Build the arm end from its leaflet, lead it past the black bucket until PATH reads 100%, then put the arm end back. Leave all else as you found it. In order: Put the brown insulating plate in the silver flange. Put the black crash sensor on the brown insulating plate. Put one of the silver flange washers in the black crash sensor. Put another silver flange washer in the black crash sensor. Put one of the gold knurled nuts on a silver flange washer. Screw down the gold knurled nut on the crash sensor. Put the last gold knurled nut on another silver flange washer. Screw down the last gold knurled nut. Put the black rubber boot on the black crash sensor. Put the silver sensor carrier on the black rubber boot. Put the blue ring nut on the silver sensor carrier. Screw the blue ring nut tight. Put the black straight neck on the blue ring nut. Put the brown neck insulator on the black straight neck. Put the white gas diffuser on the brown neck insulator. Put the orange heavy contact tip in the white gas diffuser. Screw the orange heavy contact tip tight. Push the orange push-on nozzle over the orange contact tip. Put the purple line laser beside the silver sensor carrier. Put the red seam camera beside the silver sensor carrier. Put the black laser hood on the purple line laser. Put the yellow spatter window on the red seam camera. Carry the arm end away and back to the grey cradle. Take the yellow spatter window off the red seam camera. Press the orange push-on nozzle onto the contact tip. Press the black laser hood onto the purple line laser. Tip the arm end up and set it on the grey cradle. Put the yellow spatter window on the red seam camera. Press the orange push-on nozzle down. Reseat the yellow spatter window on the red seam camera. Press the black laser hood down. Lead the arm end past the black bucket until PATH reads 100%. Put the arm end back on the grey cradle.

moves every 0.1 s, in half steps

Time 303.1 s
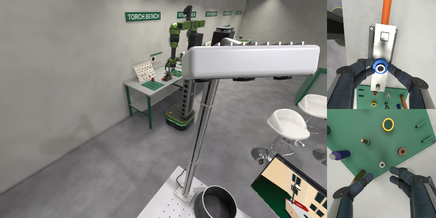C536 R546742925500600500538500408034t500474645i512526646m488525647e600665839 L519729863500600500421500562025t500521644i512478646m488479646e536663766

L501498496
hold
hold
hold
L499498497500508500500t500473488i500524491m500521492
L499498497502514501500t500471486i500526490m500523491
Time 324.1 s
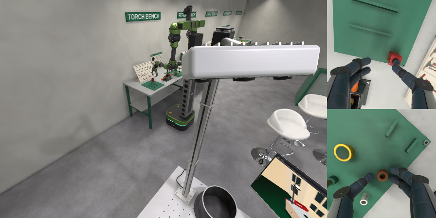C536 R562761913500600500501500400033t500475646i512525647m488525647e605665832 L462734824501600500414501552047t500532646i512468646m488469646e533665749

Rt500513500
Rt500504499i500497499m500498499
Rt500507497i500494498m500494498
Rt500512494i500491496m500490496
Rt500516493i500487495m500486495
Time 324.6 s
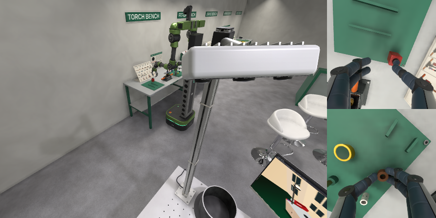C536 R562761913500600500501500400015t500484644i512516646m488517646e605665832 L462734824501600500414501552047t500532646i512468646m488469646e533665749

Rt500514494i500488496
Ri500490496
Ri500491497
R501498498
R501490498
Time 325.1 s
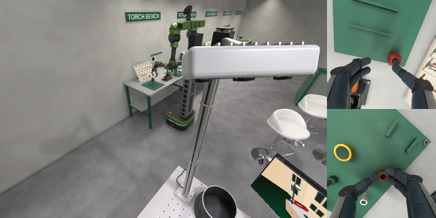C536 R562761913500600500501500400014t500485644i512515646m488517646e605665832 L462734824501600500414501552047t500532646i512468646m488469646e533665749

R501482498
R501472498
R501468498
R501474498
hold
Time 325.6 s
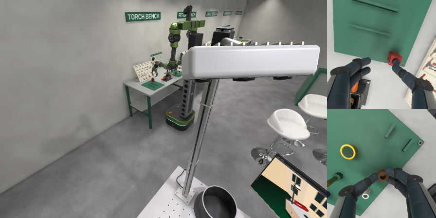C536 R562757913499600500501500400014t500485644i512516646m488517646e607665830 L462734824501600500414501552047t500532646i512468646m488469646e533665749

hold
hold
hold
R501466498500498500500
R501432498500496500500
R501392498498494499500
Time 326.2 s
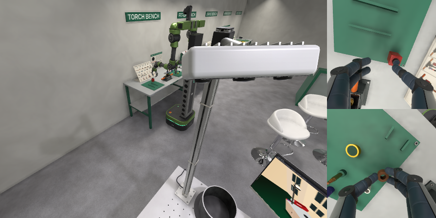C536 R562751913499600500502500400014t500485644i512516646m488517646e607665828 L462734824501600500414501552047t500532646i512468646m488469646e533665749

R499370497498494499500
R491360489498492499500
R481360475497492501500t500512496i500489496m500487495
R463370455497492501500
R446382438496492499500
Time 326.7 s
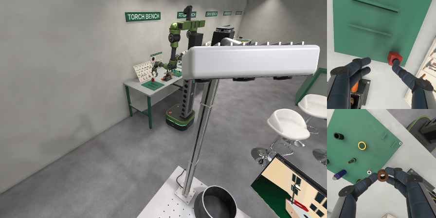C536 R558726909500600499507499400014t500485644i512516646m488516646e611665823 L462734824501600500414501552047t500532646i512468646m488469646e533665749

R431396420496492499500
R422406412496492499500
R419414407
R415418405497494501500
R414420404497494501500
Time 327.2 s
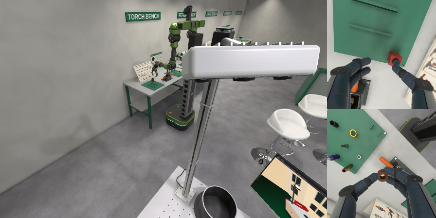C536 R544709893500600498512498401014t500485645i512515646m488516646e614665824 L462734824501600500414501552047t500532646i512468646m488469646e533665749

R412420402496492499500
R414420404496492499500
R414422404496492499500
R415422405497492501500
R419428410497494501500
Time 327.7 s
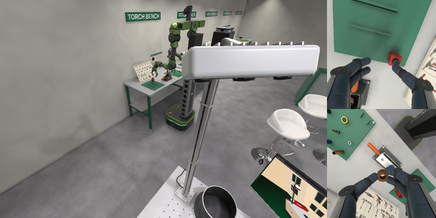C536 R527694875501600497517496402014t500485645i512515646m488516646e607665830 L462734824501600500414501552047t500532646i512468646m488469646e533665749

R433438424497494501500
R449452440
R465466459
R478478472
R487486484
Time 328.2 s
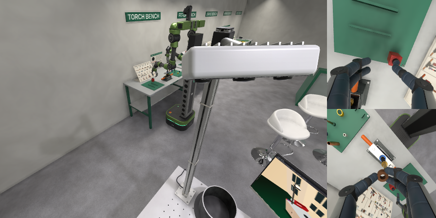C536 R518686865501600496519496402014t500485645i512515646m488516646e598665833 L462734824501600500414501552047t500532646i512468646m488469646e533665749

R494492491
R498494496498500499500
hold
R501498498
hold
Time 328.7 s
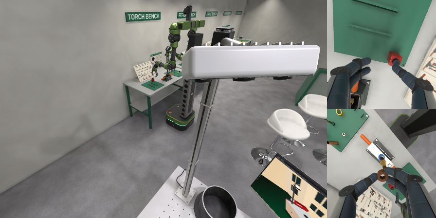C536 R517685865502600495519495402014t500484645i512515646m488516646e596665833 L462734824501600500414501552047t500532646i512468646m488469646e533665749

hold
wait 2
R510510492502500501500
R516520487
R517528485
R514528490502500501500
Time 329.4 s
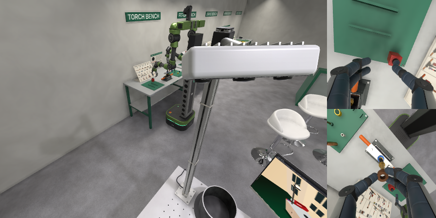C536 R519688863501600495519495402014t500484645i512515646m488516646e599665832 L462734824501600500414501552047t500532646i512468646m488469646e533665749

R509532494
R504538498
R501546498
R501552498
R503552499
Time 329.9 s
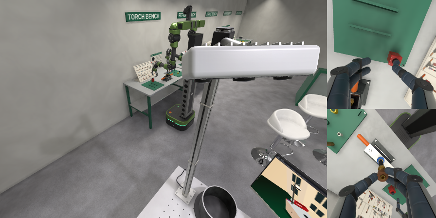C536 R519696863501600496519496402014t500484645i512515646m488516646e603665831 L462734824501600500414501552047t500532646i512468646m488469646e533665749

R504546498
R503532499
hold
hold
hold
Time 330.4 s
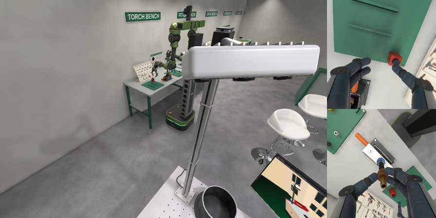C536 R520701863501600496519496402014t500484645i512515646m488516646e605665831 L462734824501600500414501552047t500532646i512468646m488469646e533665749

hold
Rt500509497i500492497m500490497
Rt500503499i500497499m500497499
Rt500499500i500501500m500501500
Rt500498500i500502500m500502500
Rt500497500i500503500m500503500
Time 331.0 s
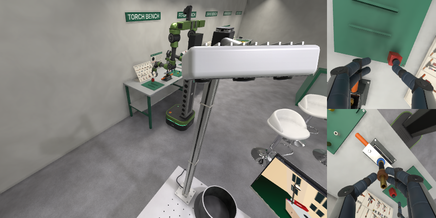C536 R520701863501600496519496402018t500482645i512517646m488518646e605665831 L462734824501600500414501552047t500532646i512468646m488469646e533665749

Rt500496500i500504500m500504500
Rt500491500i500509500m500508500
hold
hold
hold
hold
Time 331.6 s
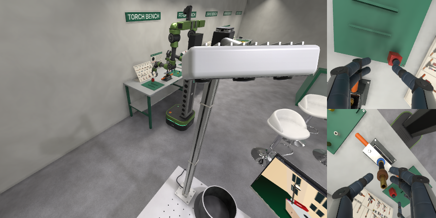C536 R520701863501600496519496402036t500473645i512526646m488526646e605665831 L462734824501600500414501552047t500532646i512468646m488469646e533665749

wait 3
R501494498
R501464498
R502430501t500503500i500497500m500497500
R510410517502500501500t500506499i500495499m500495499
R518418537t500502500i500498500m500497500
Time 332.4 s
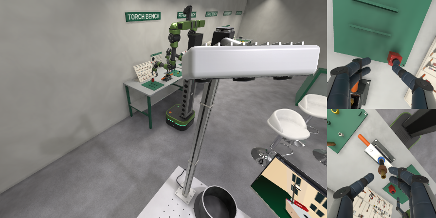C536 R520692864501600496519496402030t500476645i512524646m488523646e603665831 L462734824501600500414501552047t500532646i512468646m488469646e533665749

R532470563t500507498i500494499m500494499
R538528585t500516495i500488497m500487497
R545576597503500499500t500503500i500498500m500498500
R546602602t500494502i500504501m500504501
R547612601i500507502
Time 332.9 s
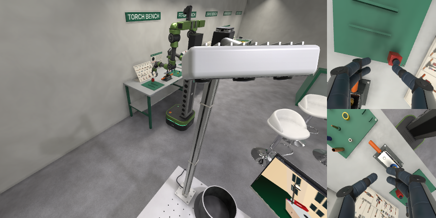C536 R527699881501600497519497402023t500480644i512520646m488520646e605665831 L462734824501600500414501552047t500532646i512468646m488469646e533665749

R545616600503500502500
R544618598
R544618598
R544618598504500501500
R545618600
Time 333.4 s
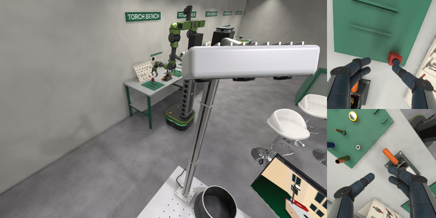C536 R535722899501600497519497402030t500476645i512523646m488523646e607665830 L462734824501600500414501552047t500532646i512468646m488469646e533665749

R545618600
R545618600504500501500
R543616596
R541610592
R534592577503500502500
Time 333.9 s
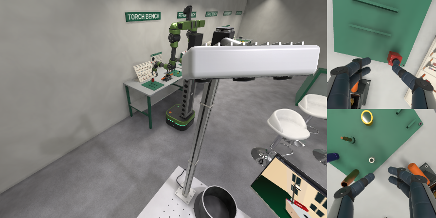C536 R543744918501600498519498402030t500476645i512523646m488523646e601665837 L462734824501600500414500552047t500532646i512468646m488469646e533665749

R527572560
R519548540
R513532524
R510518514
R505510506503500499500
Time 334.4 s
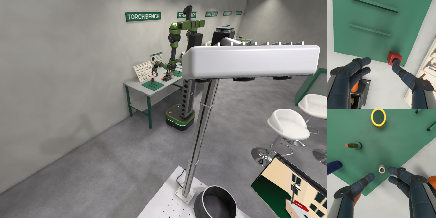C536 R546752925500600499519499402030t500476645i512523646m488523646e597664843 L462734824501600500414501552047t500532646i512468646m488469646e533665749

R503504502
hold
hold
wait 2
R499518497
R499536497
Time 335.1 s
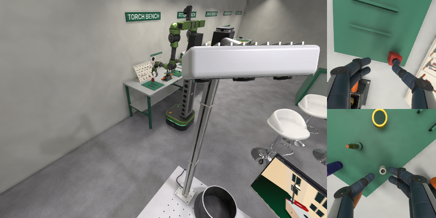C536 R546753926500600500519500402030t500476645i512523646m488523646e597664844 L462734824501600500414501552047t500532646i512468646m488469646e533665749

R499546497
R498542499
R501528498
R501516498
hold
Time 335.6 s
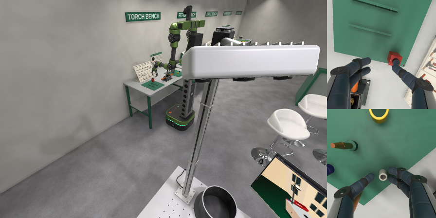C536 R546760925500600500519500402030t500476645i512523646m488523646e594663847 L462734824501600500414501552047t500532646i512468646m488469646e533665749

Rt500503500i500497500m500496500
R501498498t500504500i500496500
Ri500496500m500495500
Rt500504500i500496500m500495500
Rt500504500i500496500m500496500
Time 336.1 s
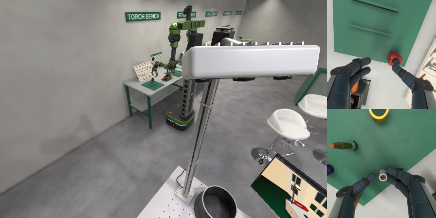C536 R546761925500600500519500402021t500480645i512519646m488518646e594663847 L462734824501600500414501552047t500532646i512468646m488469646e533665749

Rt500504500i500496500m500495500
Rt500504500i500496500m500495500
Rt500504500i500496500m500495500
Rt500504500i500496500m500495500
Rt500504500i500496500m500495500
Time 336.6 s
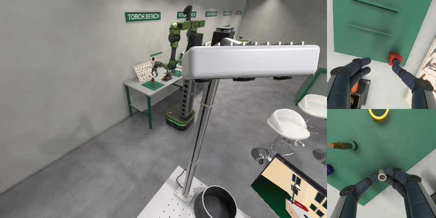C536 R546761925500600500519500402010t500485645i512513647m488512647e594663847 L462734824501600500414501552047t500532646i512468646m488469646e533665749

Rt500499500i500498500m500501500
Rt500511495i500492497m500491496
Rt500523488i500483492m500482491
Rt500531481i500476487m500475486
Rt500528483i500475487m500477488
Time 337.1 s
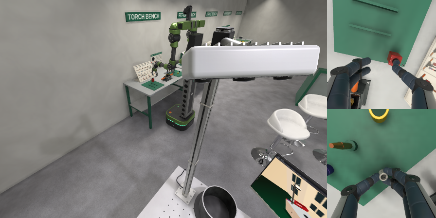C536 R546761925500600500519500402003t500490643i512513646m488508645e594663847 L462734824501600500414501552047t500532646i512468646m488469646e533665749

R501490498i500474486m500479489
R501482498t500525485i500473486
R501472498
R501468498
R501474498
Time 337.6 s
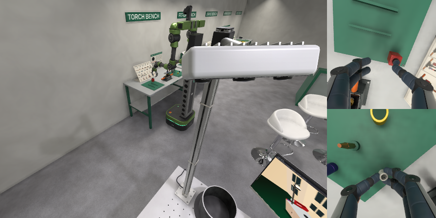C536 R546757926500600500519500402003t500490643i512513646m488508645e595664845 L462734824501600500414501552047t500532646i512468646m488469646e533665749

hold
R501492498
hold
hold
Rt500525486i500472485
R501492498
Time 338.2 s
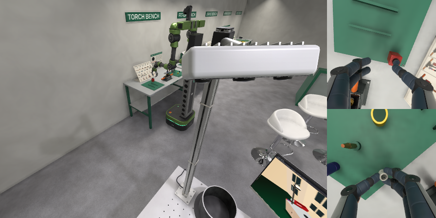C536 R546756926500600500519500402003t500490643i512513646m488508645e596664845 L462734824501600500414501552047t500532646i512468646m488469646e533665749

R501466498499502502500
R499434497
R497400491
R493380478498500499500
R485374455
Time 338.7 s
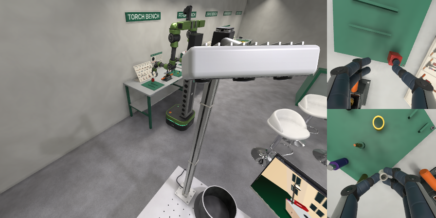C536 R545741924500600500518500402003t500490643i512513646m488508645e599665840 L462734824501600500414501552047t500532646i512468646m488469646e533665749

R475378434
R466388416496500499500
R461396402
R458402395i500472484
R456406392
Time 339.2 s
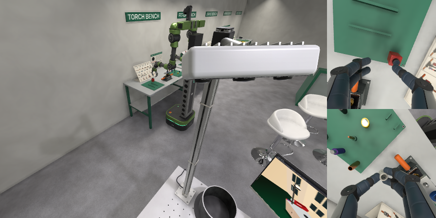C536 R539720908500600498518498402003t500490643i512513646m488508645e604665833 L462734824501600500414501552047t500532646i512468646m488469646e533665749

R455410389496500499500
R455412386
R455412386
R455412386496500499500
R454412388
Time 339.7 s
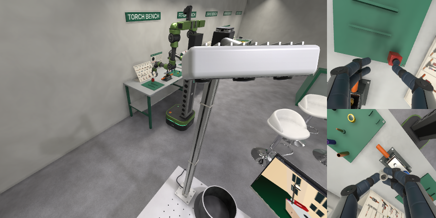C536 R530704887500600497518497402003t500490643i512513646m488508645e607665830 L462734824501600500414501552047t500532646i512468646m488469646e533665749

R455412389496500499500t500524487i500471483m500480490
R456414392496500499500
R459418398
R466432413
R472446432
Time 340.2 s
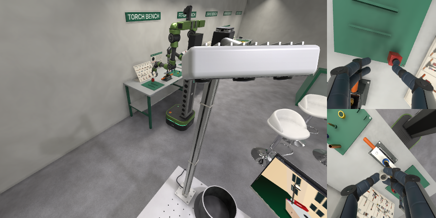C536 R522689868500600496519496402003t500490643i512512646m488508645e602665832 L462734824501600500414501552047t500532646i512468646m488469646e533665749

R483464451
R487476469497500501500
R494486481
R498492489
hold
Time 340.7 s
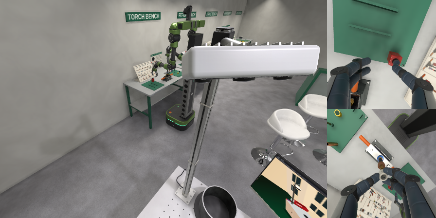C536 R520685863500600495518495402003t500490643i512512646m488508645e599665832 L462734824501600500414501552047t500532646i512468646m488469646e533665749

hold
R499498497
hold
hold
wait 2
R500510500493500495500
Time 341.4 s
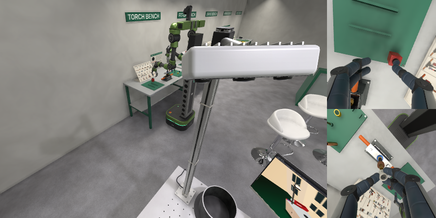C536 R519685863500600494519494402003t500490643i512512646m488508645e599665832 L462734824501600500414501552047t500532646i512468646m488469646e533665749

R499522502488500492500t500524487i500471482
R496528502487500491500
R498528503490502493500
R500524500
R503522499497500498500
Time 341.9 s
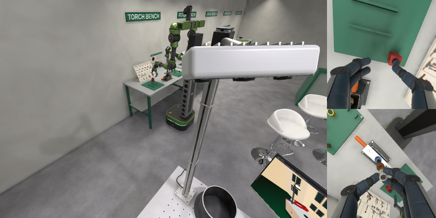C536 R519689863505599488518487402003t500489643i512512646m488507645e596665833 L462734824501600500414501552047t500532646i512468646m488469646e533665749

R504520498
R503520499
R501514498
hold
R501502498
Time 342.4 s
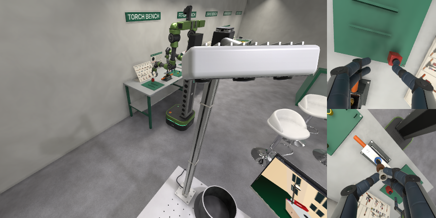C536 R519692863505599487518486403003t500489643i512512646m488507645e597665833 L462734824501600500414501552047t500532646i512468646m488469646e533665749

hold
hold
R501510498
R501518498
R501526498
R501526498
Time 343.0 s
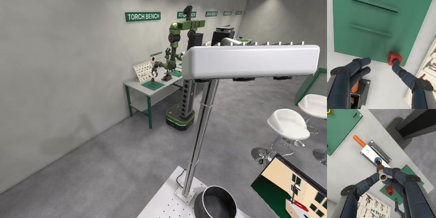C536 R519695863506599487518486403003t500489643i512512646m488507645e598665833 L462734824501600500414501552047t500532646i512468646m488469646e533665749

R501522498t500522489i500472483m500483492
R501516498t500516493i500476486m500488494
R501512498t500515494i500477487m500488495
R501512498t500519492i500475486m500486494
Rt500522489i500473484m500484492
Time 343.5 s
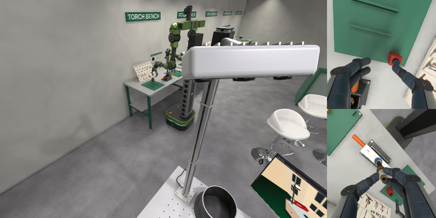C536 R519697863505599487518487403003t500489644i512512645m488507645e599665832 L463734823501600500414500552047t500532646i512468646m488469646e533665749

Rt500525486i500471482m500481490
hold
Rm500482491
Rt500524487
R501508498
hold
R501504498
R501502498
R501498498
R501494498
hold
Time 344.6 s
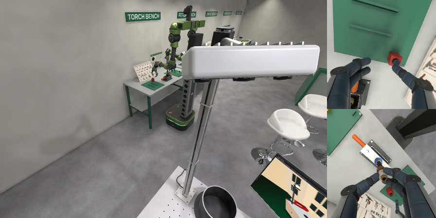C536 R519697863505599487518486403003t500489643i512512645m488507645e599665832 L462734824501600500414501552047t500532646i512468646m488469646e533665749

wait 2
Rt500518491i500477487m500486493
Rt500506498i500492497m500495498
Rt500499500i500501500m500501500
Rt500498500i500502500m500502500
Rt500497500i500503500m500503500
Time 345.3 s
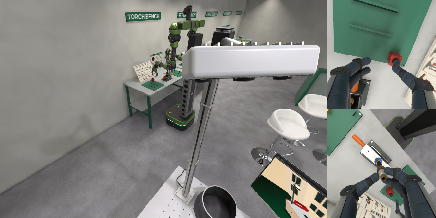C536 R519697863505599487518487403008t500487644i512515646m488509646e599665832 L462734824501600500414501552047t500532646i512468646m488469646e533665749

Rt500497500i500503500m500504500
Rt500490501i500509500m500514500
Rt500492501i500510500m500516500
Rt500493501i500507500m500511501
Ri500501501m500504501
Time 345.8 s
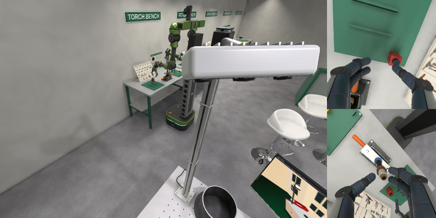C536 R519697863505599487518486403029t500478645i512524646m488523646e599665833 L462734824501600500414501552047t500532646i512468646m488469646e533665749

hold
Ri500498500
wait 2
R503494499
R508470510500502500500
R516450526502506501500t500503500i500497500m500496500
R535462558503514502500t500506499i500495499m500494499
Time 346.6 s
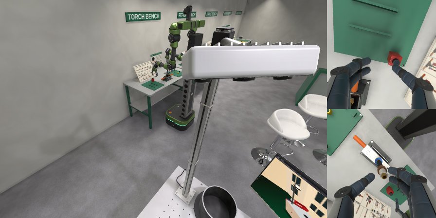C536 R519694864505599487517487402028t500477645i512522646m488523647e598665833 L462734824501600500414501552047t500532646i512468646m488469646e533665749

R552496590504524501500t500502500i500497500m500497500
R566534612504532501500t500505499i500496499m500495499
R573564623506538499500t500504498i500497499
R578592630508540498500t500505498i500496499m500480497
R583614633511540495500t500504498i500497499m500470498
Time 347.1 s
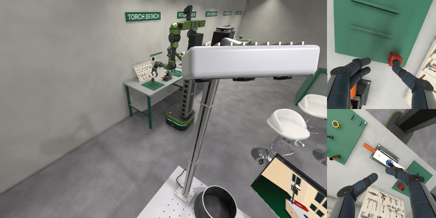C536 R528692882498599485499485401035t500484643i512517645m488556644e599665835 L462734822501600501414500551047t500532646i512468646m488469646e532665749

R500504510500500500500t500503499i500497499m500462500
R485490480503490499500t500499500i500501500m500446505
Rt500492502i500507501m500456503
Rt500487503i500512502m500493500
R499486484506496499500t500487503i500511502m500503501
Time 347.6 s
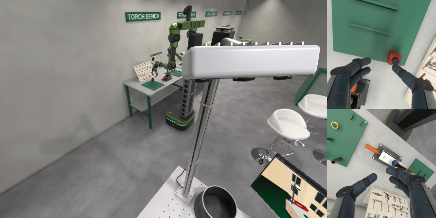C536 R528694886497598483497483402026t500479644i512520646m488525646e599665835 L462735825501600500414501552047t500532646i512468646m488469646e533665750

Rm500503500
Rm500502500
R507510515503504499500t500499500
R521530536503512499500
R537552559506520499500t500506500i500495500m500495500
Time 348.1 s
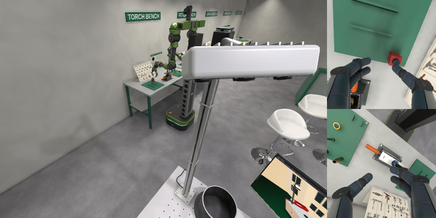C536 R529694886498599485496485401038t500471646i512527647m488527647e599665835 L462734824501600500414501552047t500532646i512468646m488469646e533665749

R550568579507526500500
R558580592510530500500t500506500i500494500m500495500
R562586597511534498500t500505500i500495500m500495500
R564590600511536498500t500504498i500497499m500497499 L501500498
R563590602509536497500t500511497i500492498m500492498
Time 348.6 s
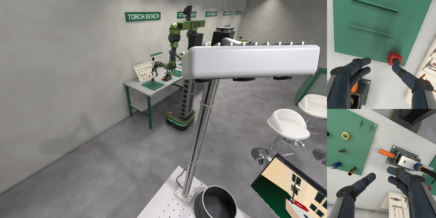C536 R539709902496599490477490403024t500479646i512520647m488521646e601665835 L463734823501600500414500552047t500532646i512468646m488469646e533665749

R562590604509536497500t500501500i500499500m500498500
R562590604511536495500t500498501
R562590604511536495500m500502501
R563588602511536495500
R561586601511534495500
